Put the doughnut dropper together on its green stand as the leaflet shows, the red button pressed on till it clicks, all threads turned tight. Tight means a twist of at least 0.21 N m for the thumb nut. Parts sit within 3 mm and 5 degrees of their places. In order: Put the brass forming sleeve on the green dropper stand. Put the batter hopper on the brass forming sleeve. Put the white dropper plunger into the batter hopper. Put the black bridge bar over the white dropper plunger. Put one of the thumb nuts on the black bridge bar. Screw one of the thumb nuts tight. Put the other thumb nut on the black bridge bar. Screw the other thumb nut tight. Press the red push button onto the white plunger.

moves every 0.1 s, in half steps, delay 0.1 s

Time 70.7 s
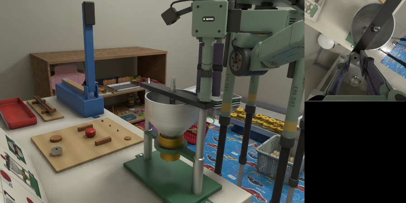C518 R527530359502600500542500591025e603501393

R483500505502616504500e496498500
R484500507502614504500e496510495
R484500509503612503500e496500500
R485500511503616503500e496498500
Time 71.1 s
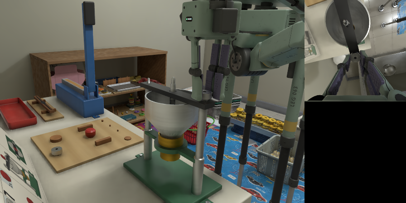C518 R526530359501600499595499531025e603502393

R487500510503616503500e493508494
R490500511504616500500e498498501
R491500510504614500500e496496502
R491500510503606501500
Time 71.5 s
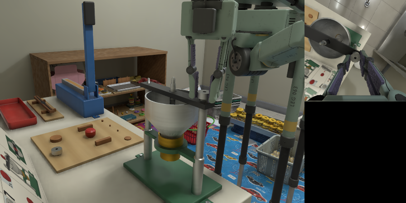C518 R525530359500600499586499449025e603501393

R493500510503566501500
hold
R495500509503504501500
hold
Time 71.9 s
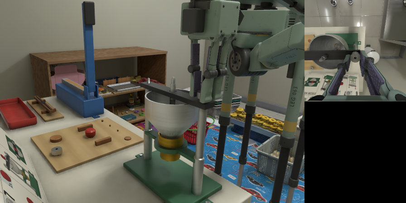C518 R525530359500600499560499420025e602503393

R500500500500500500500
hold
hold
hold
R498500505503456501510
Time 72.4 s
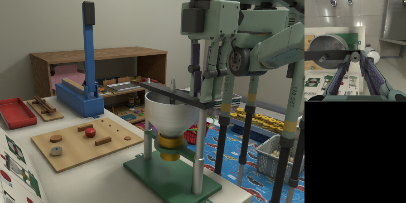C518 R525530359500600499560499420025e602503393

R495500509503412501500
R495500509502394499500
R496500506502388499500
R498500501501390502500
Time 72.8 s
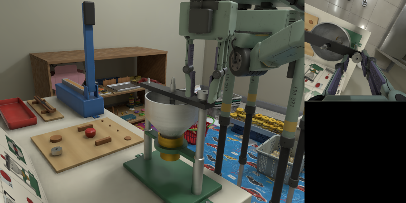C518 R525530360500600500591500459035e602500394

R499500503501390502500
R499500503500390500500
R498500501500392500500
R498500501500390500500e501468517
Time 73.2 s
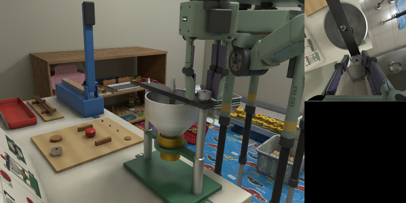C518 R525530360500600500593500537035e603496396

R498500501500392500500e499486507
R500498500500390500500
R500500500500392500500e502502499
R502500499498390501500e504504498
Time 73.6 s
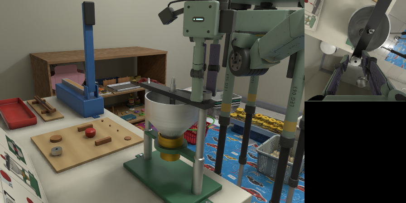C518 R524530360500600500537500593035e603492398

R500500500500392500500e503500501
R500500500500392500500e500502500
R500500500500392500500
R500500500500392500500e501504497
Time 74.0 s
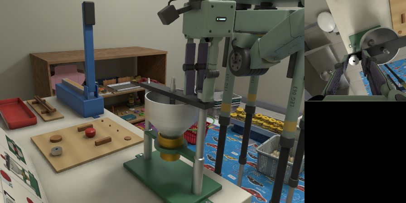C518 R524530360500600500459500591035e603492398

R500498500500394500500
R499500503500392500500e499502498
R499500503500390500500e499504498
R497500503500392500500e498500501
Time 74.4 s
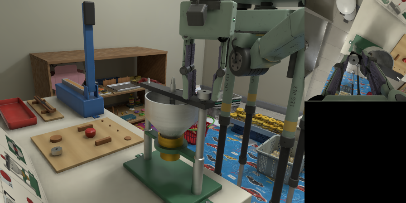C518 R525530360500600500406500533035e604492398

R496500502500390500500e500502500
R496500502500392500500
R496500502500390500500e499502498
R498500501500390500500
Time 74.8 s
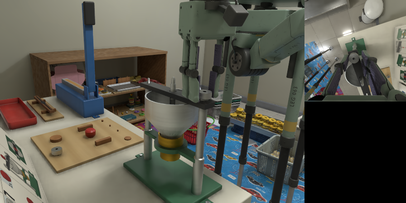C518 R525530360500600500410500456035e603491398

R500502500500392500500e502504499
R502498499498390501500e502504499
R500500500500398500500
R500500500500436500500
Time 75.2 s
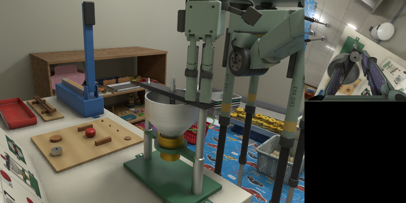C518 R524530360500600500470500405035e603492398

hold
R500500500
hold
R500500500500504500477
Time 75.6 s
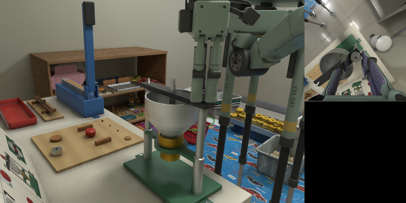C518 R525530360500600500498500400035e603490399

R500500500500528500500
R500500500500556500500
R500500500500584500500
R500500500500602500500
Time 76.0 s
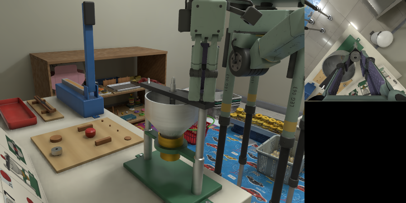C518 R524530360500600500478500403027e603492398

R499500498501610502500
R498500496501612502500
R496500495498614501500
R494500496498610501500e492526486
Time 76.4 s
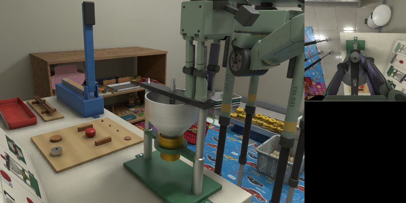C518 R525530361500600501416501446025e603497395

R493500494499580503500
R490500493499554503500
R490500493499540503500
R489500494497538503500
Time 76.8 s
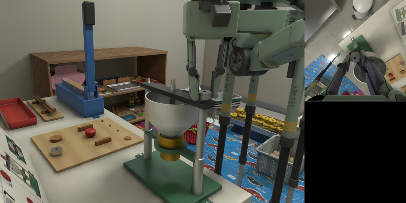C518 R526530361501600501400501504025e603501393

R489500494497538503500
R489500494497544503500
R487500495498568505500e499492503
R487500495500596504500e498496501
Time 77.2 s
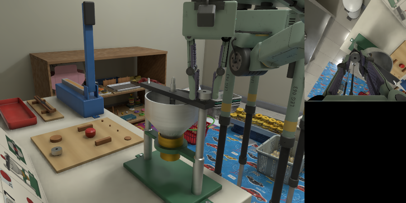C518 R526530361502600501406501533025e602502393

R485500496500610504500e497504499
R485500496500614504500e496494502
R483500496500614504500
R484500498501616506500e496508495
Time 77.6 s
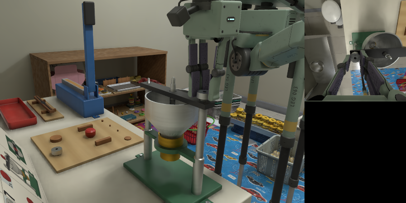C518 R527530360502600501452500588025e602501393

R482500499501612506500e498496501
R481500502501614506500e497500499
R482500504502614505500e497508497
R482500504502616505500e497500499
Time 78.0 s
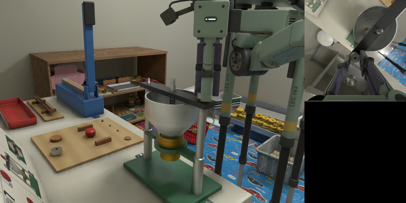C518 R527530360502600499532500595025e603501393

R483500505504614505500e495502498
R484500507503616503500e492504497
R484500509503616503500e496498500
R486500508503616503500e495502498
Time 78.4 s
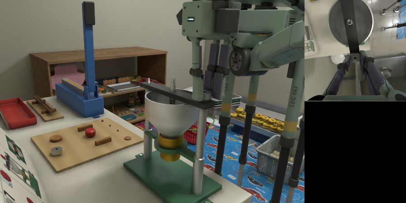C518 R526530359501600499592499540025e603502393

R487500510503616501500e494508496
R489500509503616501500e496498500
R490500511503612501500e496500500
R491500510503606501500e493510494
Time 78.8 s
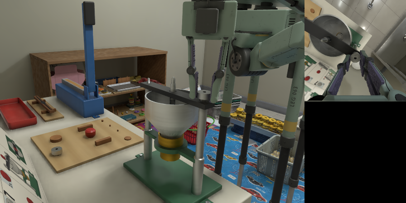C518 R525530359500600499591499459025e603502393

R493500510503568501500
hold
hold
hold
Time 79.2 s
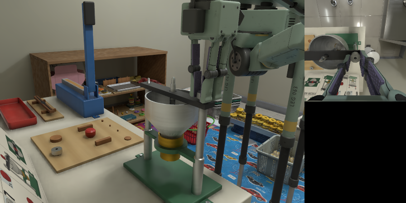C518 R525530359500600499560499420025e602503392

R500500500500500500500
hold
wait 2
R500500500500500500500
hold
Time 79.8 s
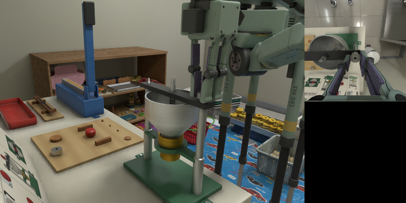C518 R525530359500600499559499420025e602503392

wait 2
R497500503503456501510
R496500506503410501500
R494498507502392499500
R497498503500390500500
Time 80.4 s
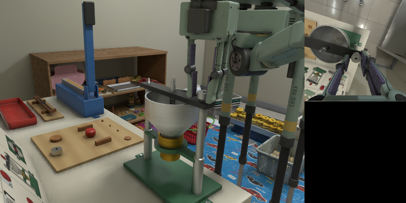C518 R525530360500600500587500450034e603502393

R498500501500390500500
R498500501501392502500
R499500503500390500500
R500500500500390500500
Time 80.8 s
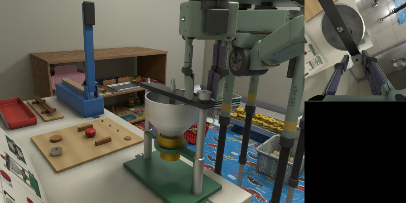C518 R525530360500600500596500528035e603497395

R500498500500390500500e504468518
R502500499500390500500e502482510
R500500500500392500500e501496502
R500500500498392501500e503498501
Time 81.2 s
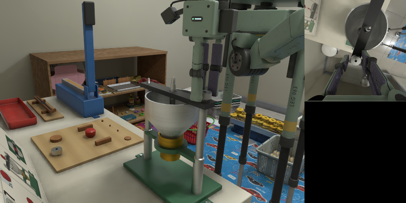C518 R525530360500600500546500589035e603492398

R500500500498390501500e502502499
R500500500500390500500
R500500500500390500500e499504498
R500498500500392500500
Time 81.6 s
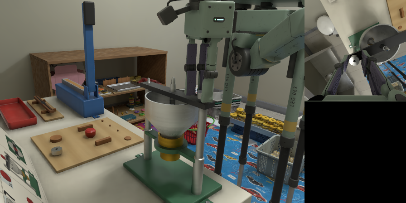C518 R525530360500600500468500595035e604492398

R500500500500392500500e499502498
R500500500500390500500e499502498
R498500501500390500500e500498500
R499500503500390500500e500502500
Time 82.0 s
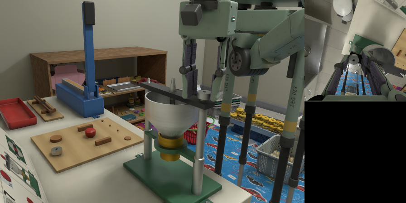C518 R525530360500600500410500543035e603492397

R499500503500392500500
R497500503500390500500e499504498
R496500502500392500500
R498500501501390502500e501504497
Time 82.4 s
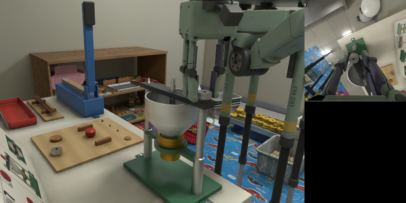C518 R525530360500600500406500465035e603492398

R498500501499390503500e501504497
R500500500500390500500
R500500500500392500500e498498501
R500500500500398500500
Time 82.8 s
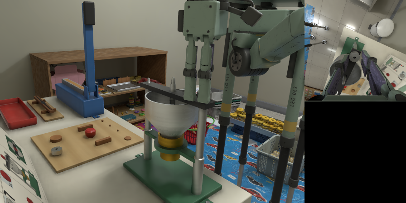C518 R524530360500600500461500408035e603491398

R500502500500436500500e500500500
hold
R500500500
R502500499500500500500
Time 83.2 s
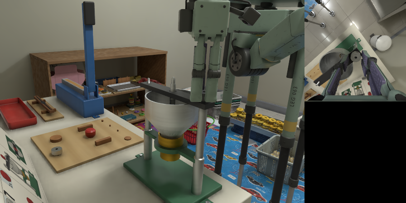C518 R524530360500600500498500400035e604491398

hold
R500500500500504500477
R498500501500528500500
R500500500500556500500
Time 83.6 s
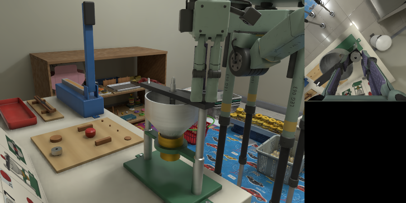C518 R525530360500600500495500400033e604491398

R500500500500584500500
R500500500500604500500
R499500498500610500500
R498500496500606500500
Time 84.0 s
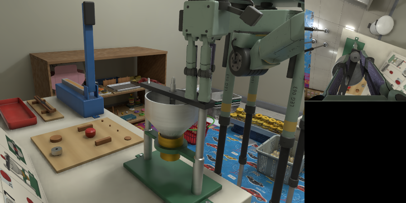C518 R525530361500600500436500423025e604495396

R496500495500582500500
R496500495499554503500
R493500494499540503500
R493500494499538503500
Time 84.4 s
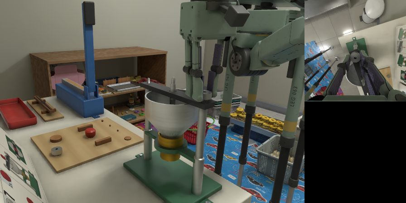C518 R525530361501600501406501467025e603499394

R493500494499538503500
R492500492499536503500
R490500493499538503500
R490500493497538503500
